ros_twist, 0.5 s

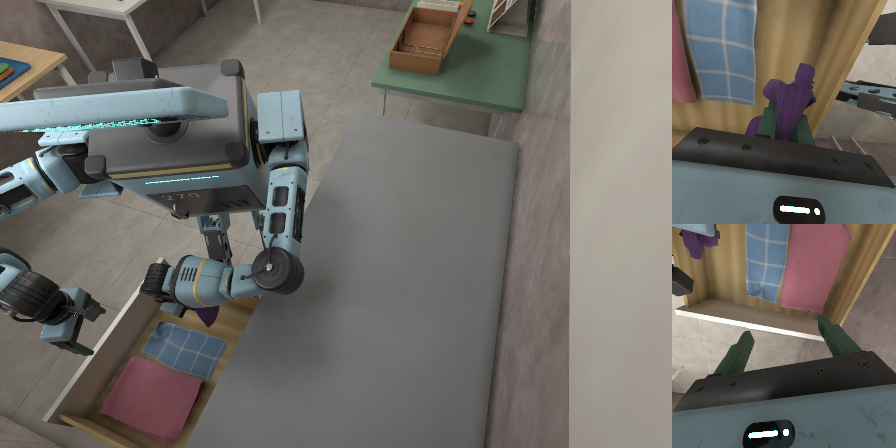R 423 -250 966, 1 -1 -100, 100 0 1, 90. L 308 -77 803, -12 6 -99, -90 42 13, 17. Base. Camera 759 333 1792, -57 2 -82, 9 99 -4

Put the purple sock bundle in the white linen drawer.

right_twist: {linear: {x: 0.000, y: 0.000, z: 0.000}, angular: {x: 0.00, y: 0.00, z: 0.00}}
right_gripper: {position: 0.090}
left_twist: {linear: {x: -0.018, y: 0.009, z: -0.177}, angular: {x: 0.00, y: 0.00, z: 0.00}}
left_gripper: {position: 0.009}
cmd_vel: {linear: {x: 0.000, y: 0.000}, angular: {z: 0.000}}
